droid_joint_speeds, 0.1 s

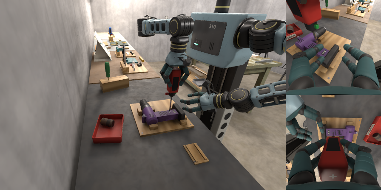R joints 89 -1 -84 92 -90 97 -77, 355 99 221, 0 -2 -100, 99 -16 0, 33, tips 19 -25 130, 19 24 130, -19 24 130, -19 -27 130. L joints 57 94 -110 139 165 -13 -32, 281 130 118, 29 -85 -44, -94 -34 5, 48, tips 19 32 131, 19 -32 131, -19 -32 131, -19 32 131. Torso joints 783. Base. Camera 727 577 489, -37 -79 -49, -91 42 1

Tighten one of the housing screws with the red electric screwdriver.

[-0.03, -0.02, -0.04, -0.06, -0.03, -0.03, -0.04, 0.84, 0.000, 0.000, 0.000, 0.000, 0.000, 0.000, 0.000, 0.000, 0.000, 0.000, 0.000, 0.000, 0.01, -0.02, 0.01, -0.03, -0.01, -0.02, 0.04, 0.58, 0.000, 0.000, 0.000, 0.000, 0.000, 0.000, 0.000, 0.000, 0.000, 0.000, 0.000, 0.000, -0.001, 0.000, 0.000, 0.00]
